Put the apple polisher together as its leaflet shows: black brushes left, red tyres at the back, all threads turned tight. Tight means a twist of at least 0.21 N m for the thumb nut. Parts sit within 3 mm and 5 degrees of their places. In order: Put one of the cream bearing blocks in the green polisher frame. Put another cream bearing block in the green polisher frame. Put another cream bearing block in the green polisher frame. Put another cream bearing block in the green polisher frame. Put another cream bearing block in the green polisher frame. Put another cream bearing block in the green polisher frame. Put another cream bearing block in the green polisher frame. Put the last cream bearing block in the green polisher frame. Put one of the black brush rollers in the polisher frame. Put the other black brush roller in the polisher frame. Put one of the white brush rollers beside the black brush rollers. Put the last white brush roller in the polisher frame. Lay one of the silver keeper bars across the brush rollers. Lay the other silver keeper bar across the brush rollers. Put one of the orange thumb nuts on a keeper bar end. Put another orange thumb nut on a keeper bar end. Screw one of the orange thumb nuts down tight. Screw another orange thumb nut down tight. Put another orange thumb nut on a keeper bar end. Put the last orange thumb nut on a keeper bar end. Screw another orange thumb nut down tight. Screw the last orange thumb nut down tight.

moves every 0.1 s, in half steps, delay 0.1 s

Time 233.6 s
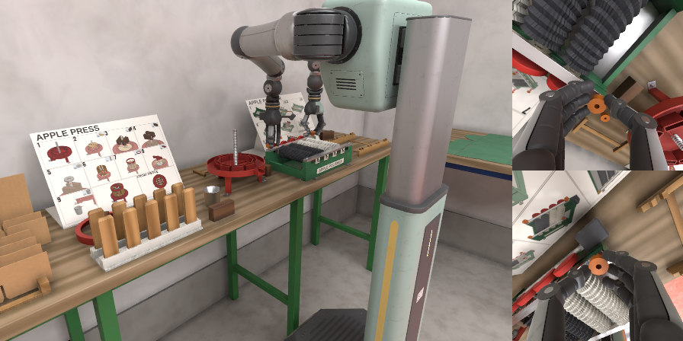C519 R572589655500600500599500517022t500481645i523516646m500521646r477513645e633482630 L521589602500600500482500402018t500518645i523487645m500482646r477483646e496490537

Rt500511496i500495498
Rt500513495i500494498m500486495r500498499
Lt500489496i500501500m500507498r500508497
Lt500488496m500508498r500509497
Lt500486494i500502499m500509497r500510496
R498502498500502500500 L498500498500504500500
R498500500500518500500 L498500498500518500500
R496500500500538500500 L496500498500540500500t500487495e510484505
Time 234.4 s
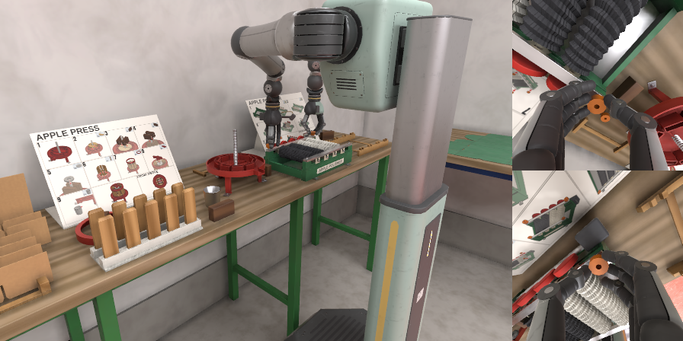C519 R572589655500600500599500516021t500482644i523515646m500521646r477511644e633482630 L521589602500600500481500402017t500518645i523488644m500483646r477484645e496490537

R492500501500570500500 L494500495498570500500
R490500501500596500500 L491500493498598500500
R490500501500608500500 L489500491500610500500
R492500499500612500500 L489500491500612500500
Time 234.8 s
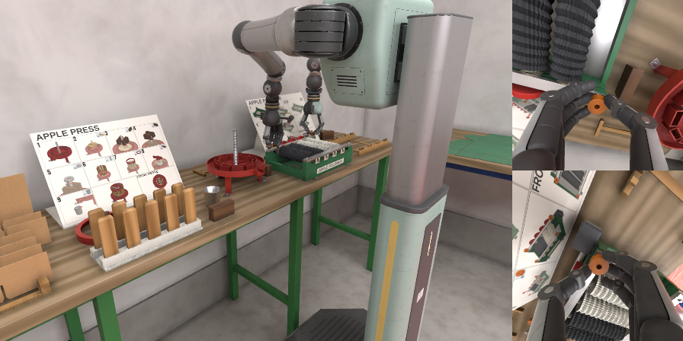C519 R571589655500600500595500469021t500482644i523515646m500521646r477511644e632483630 L521589600500600500437500422018t500518645i523489644m500483646r477484645e497485538

R494500501502610500500 L491500493500612500500
R498500502500612500500 L492500495498614500500e506490503
R500500504500612500500 L494500499498614500500e504506502
R501500506500610500500e494512499 L496500504498612500500e506510503
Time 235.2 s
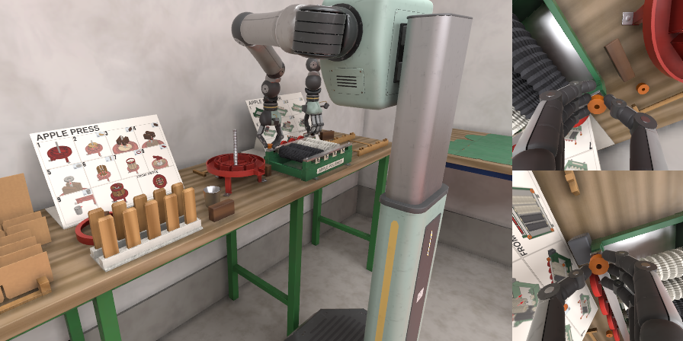C519 R571589656500600500542500409021t500482644i523515646m500521646r477511644e633488630 L519589599500600500400500494017t500518645i523489644m500483646r477484645e497480538

R501500508500612500500 L495500506500614500500e510506505
R499500508500612500500 L495500508500616498500e506510503
R501500506502612500500e498518502 L497500508500614498500e508510505
R502500504502612500500 L499500508500614500500e510510505
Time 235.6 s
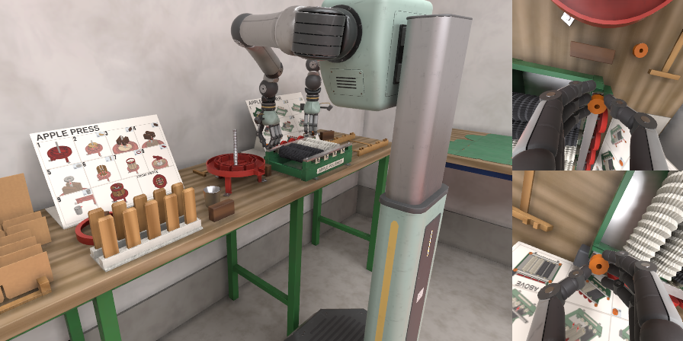C519 R571590658500600499463499407021t500482644i523516646m500521646r477511644e633490630 L517590600500600500428500569017t500518645i523489644m500483646r477484645e497481537

R502500502502612500500 L501500508500614500500e513510505
R504500502502610500500e500514500 L503500506500612500500e512510505
R504500500500612500500 L505500507498614500500e513510509
R504500500500614500500 L507500507498616500500e517508510
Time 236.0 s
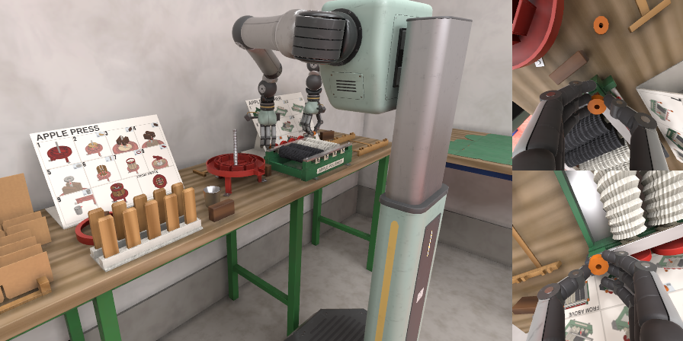C519 R572590658500600500407500463021t500482644i523515646m500521646r477511644e635494630 L516589602500600500502500600018t500518645i523489644m500483646r477484645e498482538

R506500499502612500500e504506498 L510500505500614500500e513508505
R506500497502612500500e502500500 L512500503500614498500e514506503
R505500494502612500500 L512500501498614498500e511506507
R503500494502614500500 L512500499498614500500e511506507
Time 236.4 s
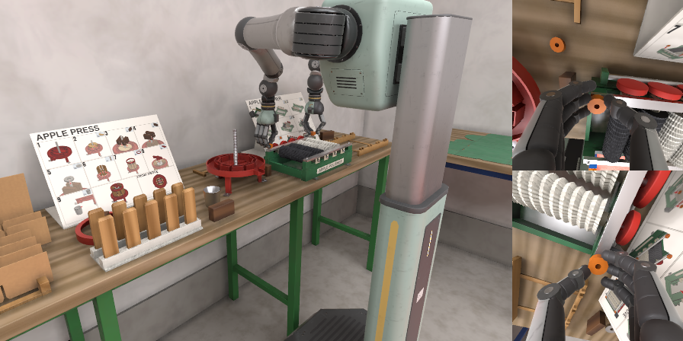C519 R574590658500600499410500543021t500481644i523515646m500520646r477511644e636494629 L517590604500600500575500566018t500518645i523489644m500483646r477484645e500483539

R503500492502614500500 L512500497500614500500e510496505
R501498492500608500500 L511500495500610500500e515484506
R501498494500584500500 L509498493498586500500
R500496496500558500500 L505496492498558500500
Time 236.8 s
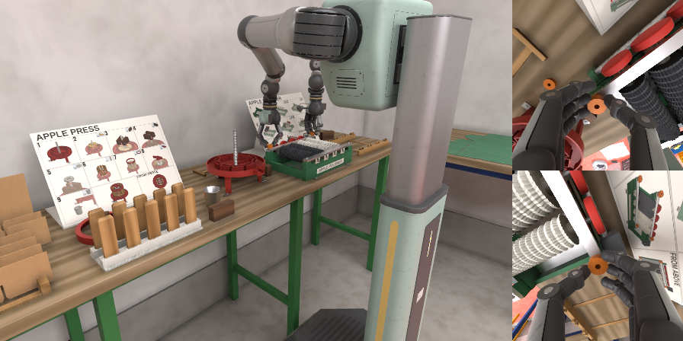C519 R574590656500600499477500597021t500481644i523514646m500520646r477511644e638496629 L519590605500600500598500482018t500518645i523489644m500483646r477484645e503480540

R500492496500530498500 L503492494500530500500
R500492498 L501490494
R500492498502502500500
hold
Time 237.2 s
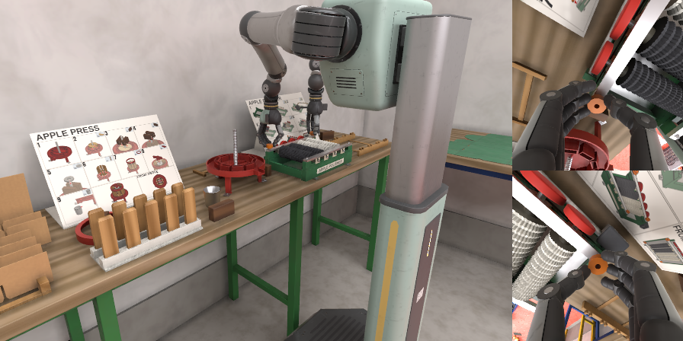C519 R574590656500600499496501600021t500481645i523514646m500520646r477511644e638496629 L520589605500600500593500463018t500518645i523489644m500483646r477483645e503479540

R500492498 L498492496500500500500
hold
hold
R498492496500498500500t500510497i500497499m500490497 L499494494t500490496m500507498r500507498
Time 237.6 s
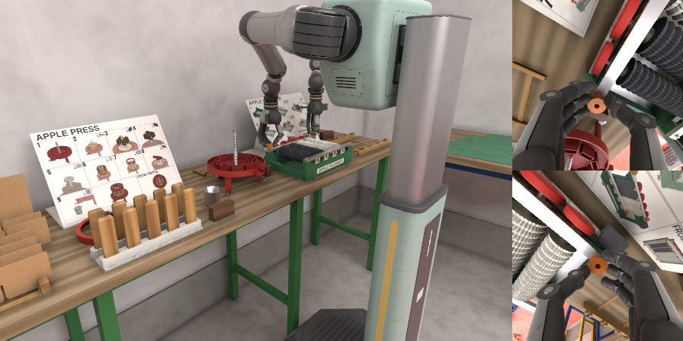C519 R574589656500600500496500600021t500481645i523514646m500520646r477511644e639496629 L520589605500600500593500463018t500518645i523489644m500482646r477483645e503478540

Rt500503499i500499500m500497499 L499496494500498500500t500496499m500502499r500502499
R498494496500496500500t500499500i500500499m500500499 L499496494500496500500t500501500m500499500r500499500
R498496496502492500500i500501500m500501500r500501500 L499496494500492500500i500499500
R498496496502482500500t500499500r500502500 L497498494500482500500t500501500i500498500m500499500
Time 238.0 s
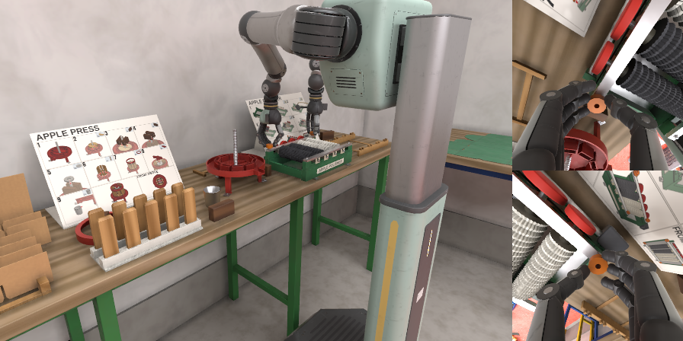C519 R574589656500600500492500600025t500479645i523516646m500522646r477511644e638496629 L520589605500600500594500466021t500520645i523489644m500481647r477482646e503479540

R498496498500466500500i500501500e490492503 L497498494500466500500r500499500
R496498502498434500500t500497500i500503500m500502500r500504501e483478504 L495500493500434500500t500502500i500496501m500497500r500497500
R494498503500406500500t500493500i500509500m500506500r500509502 L493500493500406500500t500507499i500491501m500493499r500493500
R496496502500392500500t500493500m500507500r500510502 L495500491502392500500t500508499i500490502m500493500
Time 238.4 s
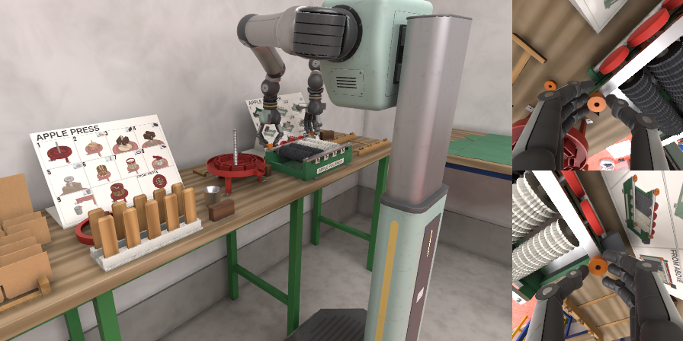C519 R573589657500600500458500591029t500477645i523518646m500523646r477514644e637494629 L519589604500600500600500502026t500522645i523486644m500478647r477480646e501481540

R496498500500390500500m500504500r500508501e490488501 L497498492502390500500t500508499i500492502m500496500r500496501
R494498499500386502500t500499500m500499500r500505501 L499498492502388500500t500503500i500495501m500499500
R494496499500386502500r500503501 L499498490500388500500t500500501m500501500
R494496497500388500500m500497500 L499498490500390500500t500498500i500498500
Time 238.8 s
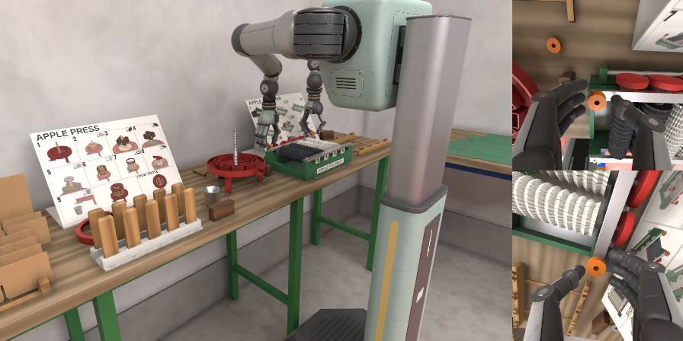C519 R572589657500600500405500530038t500472645i523525646m500528647r477524646e635491630 L518589603500600500566500575038t500529645i523476646m500474646r477475647e497488538

R496498496500390500500e483488504 L499500492502392500500e498514502
R497498494500390500500r500501500 L499500492502390500500t500499500e502498504
R497498494500388500500 L501498492500388500500e506496503
R499498494500390500500 L503498492500390500500e506500503
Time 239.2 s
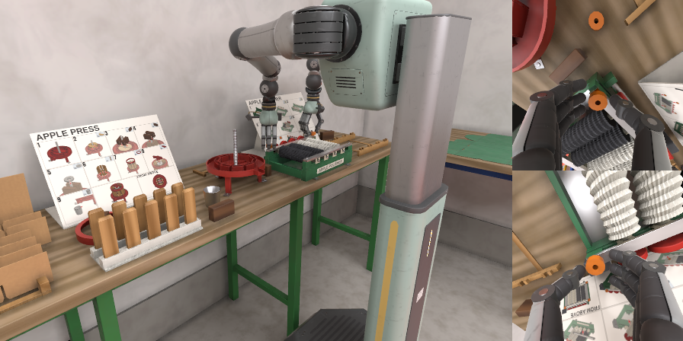C519 R571589657500600500413500450035t500472645i523526646m500525646r477525647e634488630 L517589602500600500490500600035t500527645i523475646m500474646r477475647e495491537

R497498494500390500500 L505498494502390500500e502502500
R499496494500390500500 L503496494502390500500e502502504
R499496492500390500500 L503498494500390500500e506506501
R501496492500388502500 L505498494500388500500e508504503
